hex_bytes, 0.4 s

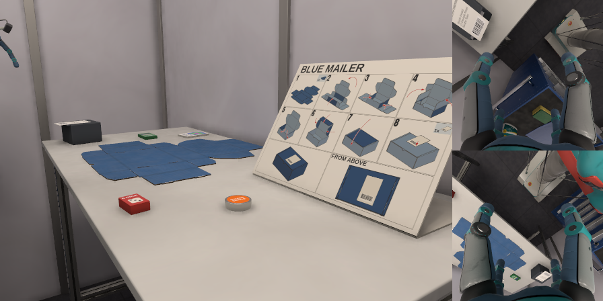R -564 -91 777, 0 100 0, -55 0 84, 126, tips 0 -73 123, 72 0 123, 0 72 123, -72 0 123. L -748 -43 1160, 0 100 0, 55 0 -83, 126, tips 0 73 123, 73 0 123, 0 -73 123, -73 0 123. Base. Camera 244, 0 21 98, 100 2 0

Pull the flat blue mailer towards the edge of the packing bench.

7FB800801800800800000800800800800800800800800800800800800805800801800800800000800800800800800800800800800800800800CA980080B
